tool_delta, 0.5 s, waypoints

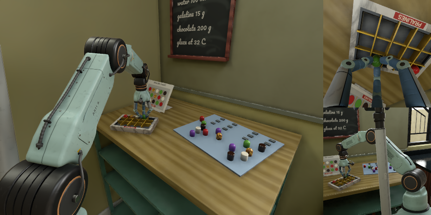R -116 400 856, 1 100 0, -88 0 47, 19, tips 0 -19 146, 14 8 146, -15 9 146. Base. Camera 454, -1 39 92, 100 3 0

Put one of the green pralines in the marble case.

R500500504500500500485t500502500i498499499m502499499 B500500500
